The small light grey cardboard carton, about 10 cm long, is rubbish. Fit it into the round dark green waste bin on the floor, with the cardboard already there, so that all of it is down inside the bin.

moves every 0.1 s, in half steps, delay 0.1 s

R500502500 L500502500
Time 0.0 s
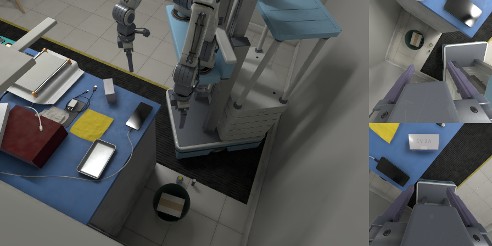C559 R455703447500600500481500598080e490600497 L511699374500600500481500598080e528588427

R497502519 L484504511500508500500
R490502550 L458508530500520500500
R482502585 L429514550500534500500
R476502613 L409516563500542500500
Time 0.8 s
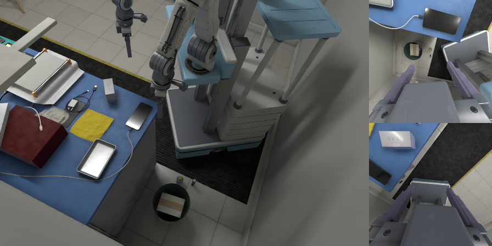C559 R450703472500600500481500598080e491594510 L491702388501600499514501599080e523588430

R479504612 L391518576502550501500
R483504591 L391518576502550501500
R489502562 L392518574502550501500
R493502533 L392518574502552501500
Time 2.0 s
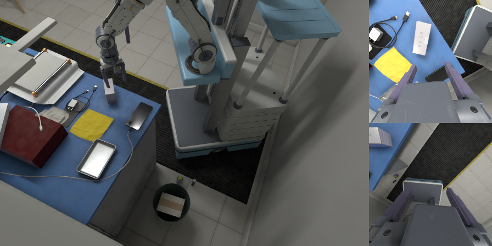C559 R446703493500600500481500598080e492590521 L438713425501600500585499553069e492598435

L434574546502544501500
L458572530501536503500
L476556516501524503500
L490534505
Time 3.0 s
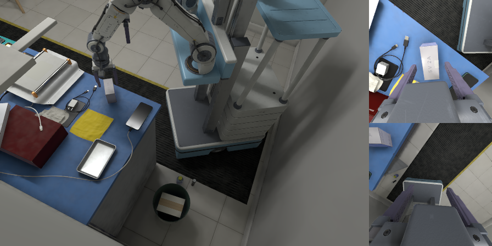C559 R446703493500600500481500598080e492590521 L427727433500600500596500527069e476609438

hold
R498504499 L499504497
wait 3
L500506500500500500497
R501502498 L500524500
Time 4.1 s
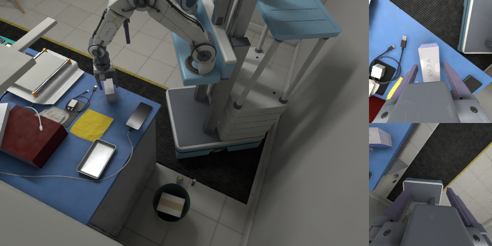C559 R446704493500600500481500598080e492591521 L427733433500600500596500527060e473612438

L501542498500500500497
L501528498
hold
hold
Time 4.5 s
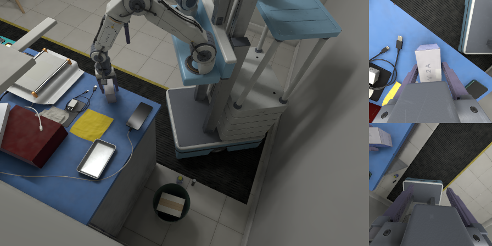C559 R446704493500600500481500598080e492591521 L427739433500600500596500527057e470616437

L500504500500500500497
hold
L500502500500500500497
hold
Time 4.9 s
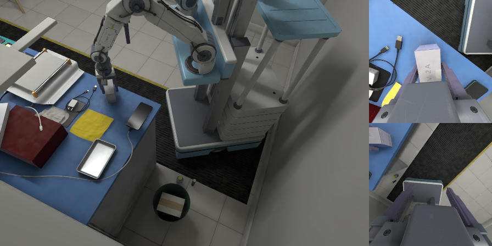C559 R446704493500600500481500598080e492591521 L428740433500600500596500527051e469616437

L500502500500500500497
hold
L500502500500500500497
hold
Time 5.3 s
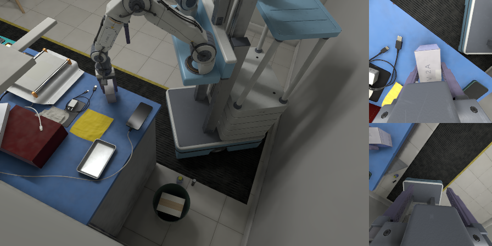C559 R446704493500600500481500598080e492591521 L427740433500600500596500527045e469616437

L500502500500500500497
hold
L498502499500500500497
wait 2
L501502498
hold
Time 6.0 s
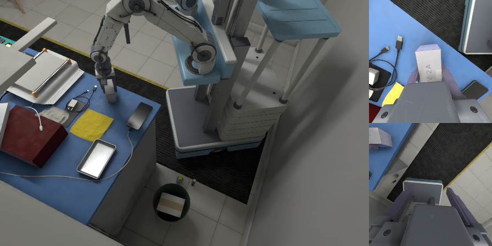C559 R446704493500600500481500598080e492591521 L427740433500600500596500527043e469616437

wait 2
L500468500
L502434497
L510404488503492502500
L521398473507482500500
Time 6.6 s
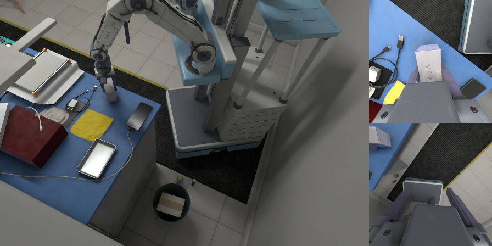C559 R446704493500600500481500598080e492591521 L428735433500600500596500527043e472614437

L535412459512470500500
L547434444515462498500
L555460435517456499500
L559478428520454498500
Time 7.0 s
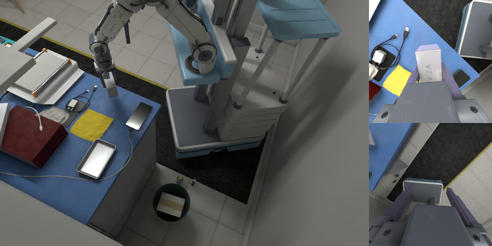C559 R446704493500600500481500598080e492591521 L432720427499600505592498540043e483604434

L561492425519454500500
L562498423519452500500
L563500422519452500500
L562500423520452498500
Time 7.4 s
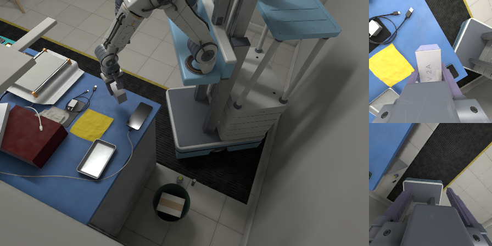C559 R446704493500600500481500598080e492591521 L442717415497599516578492563043e490601425

L562500423520454498500
L562502423518454497500
L561502422517454499500
L561502422517452499500
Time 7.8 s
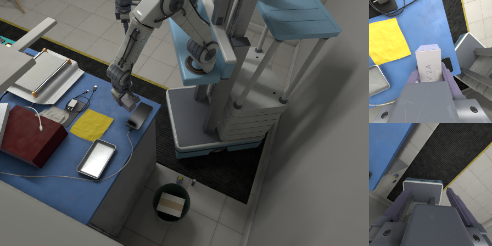C559 R446704493500600500481500598080e492591521 L453717402492596526558484580043e496600415

L562500421519452500500
L562500421520452498500
L562500421520454498500
L559502421519452500500
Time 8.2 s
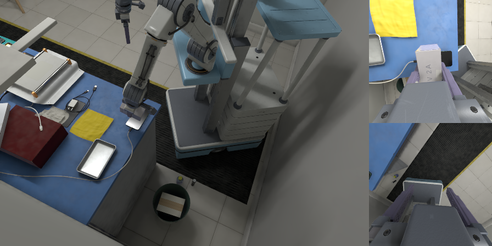C559 R446704493500600500481500598080e492591521 L463716389484593533534474590043e503602406

L560502420517452499500
L560500420517452499500
L562500421520454498500
L562500421520454498500
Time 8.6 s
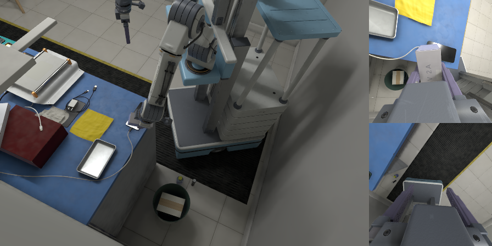C559 R446704493500600500481500598080e492591521 L473716376474589537509464593043e510605396

L560502420519454500500
L560502420517452499500
L560506420517452499500
L558512418520452498500
